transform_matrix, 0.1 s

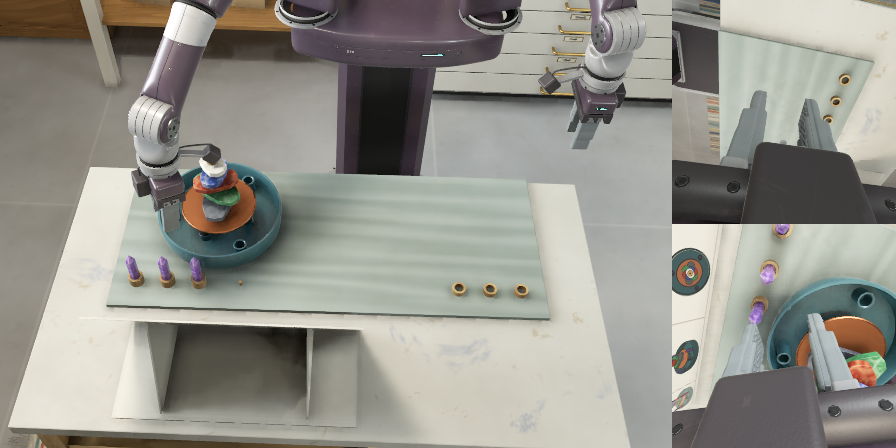R 520 -414 925, 3 -7 -100, -87 -50 1, 42. L 394 308 1032, -1 0 -100, 100 1 -1, 31. Base. Camera 1348 -105 1972, -62 -1 -79, -3 100 2
right matrix: 0.496 -0.868 0.033 0.520 -0.865 -0.497 -0.073 -0.414 0.080 0.008 -0.997 0.925; gripper: 0.042
left matrix: -0.010 1.000 -0.012 0.394 1.000 0.010 -0.001 0.308 -0.001 -0.012 -1.000 1.032; gripper: 0.031
base: 0.000 0.000 0.000

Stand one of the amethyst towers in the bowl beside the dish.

right matrix: 0.492 -0.868 0.068 0.546 -0.859 -0.497 -0.121 -0.429 0.138 0.001 -0.990 0.881
left matrix: -0.010 1.000 -0.014 0.394 1.000 0.010 -0.003 0.308 -0.002 -0.014 -1.000 1.032
